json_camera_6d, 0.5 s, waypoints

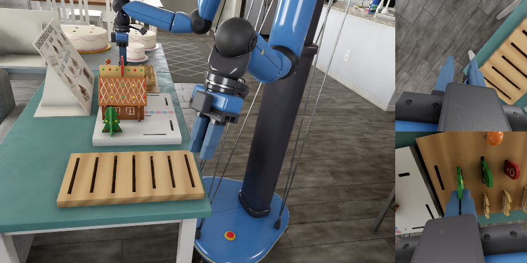R -324 -311 1296, -9 86 50, -19 -51 84, 7. L 7 36 600, -28 93 22, -63 -35 69, 26. Base. Camera 549, 9 -86 -50
{"right": {"position": [-0.324, -0.311, 1.296], "rotation": [-0.977, 0.018, -0.214, -0.192, -0.512, 0.837], "gripper": 0.007}, "left": {"position": [0.007, 0.036, 0.600], "rotation": [-0.722, -0.052, -0.690, -0.633, -0.353, 0.689], "gripper": 0.026}, "base": [0.000, 0.000, 0.000]}

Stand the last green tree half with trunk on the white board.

{"right": {"position": [-0.322, -0.327, 1.262], "rotation": [-0.895, 0.152, -0.419, -0.437, -0.486, 0.757], "gripper": 0.008}, "left": {"position": [0.007, 0.037, 0.600], "rotation": [-0.722, -0.052, -0.690, -0.633, -0.353, 0.689], "gripper": 0.026}, "base": [0.000, 0.000, 0.000]}
